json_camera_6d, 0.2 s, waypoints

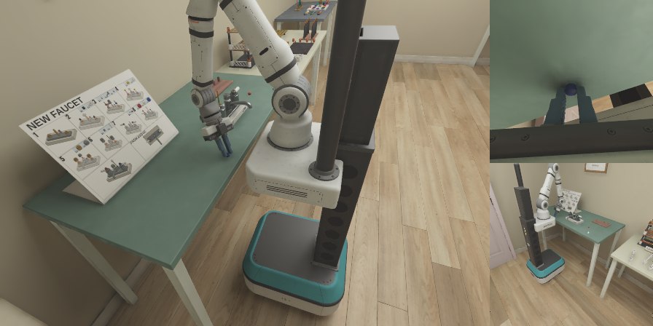R -68 -42 959, 36 87 33, 73 -48 48, 16. Base. Camera 1457, -8 -76 -64
{"arm": {"position": [-0.068, -0.042, 0.959], "rotation": [-0.580, -0.073, 0.811, 0.733, -0.481, 0.481], "gripper": 0.016}, "base": [0.000, 0.000, 0.000]}

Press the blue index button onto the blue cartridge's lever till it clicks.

{"arm": {"position": [-0.070, -0.056, 0.951], "rotation": [-0.582, -0.076, 0.810, 0.733, -0.480, 0.482], "gripper": 0.008}, "base": [0.000, 0.000, 0.000]}
